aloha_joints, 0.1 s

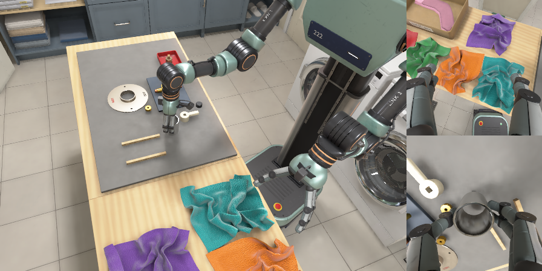R joints 32 4 69 4 -102 -46, 584 -274 76, 0 0 -100, 72 70 0, 50, tips 0 -36 145, 12 31 146, -12 32 146. L joints 24 0 113 0 -102 90, 603 239 269, 58 0 -82, 0 -100 0, 126, tips 0 75 145, 12 -74 147, -12 -74 147. Torso joints 782. Base. Camera 994 346 933, -43 -46 -78, -78 62 7
[0.418, 0.007, 1.977, 0.006, -1.774, 1.573, 1.00, 0.000, 0.075, 0.145, 0.012, -0.074, 0.147, -0.012, -0.074, 0.147, 0.565, 0.078, 1.209, 0.064, -1.773, -0.800, 0.40, 0.000, -0.036, 0.145, 0.012, 0.031, 0.146, -0.012, 0.032, 0.146, 0.782, 0.000, 0.000, 0.000]

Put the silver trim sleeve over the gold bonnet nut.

[0.418, 0.007, 1.977, 0.006, -1.774, 1.573, 1.00, 0.000, 0.075, 0.145, 0.012, -0.074, 0.147, -0.012, -0.074, 0.147, 0.566, 0.078, 1.216, 0.064, -1.781, -0.800, 0.28, 0.000, -0.015, 0.140, 0.012, 0.016, 0.142, -0.012, 0.015, 0.143, 0.782, 0.000, 0.000, 0.000]
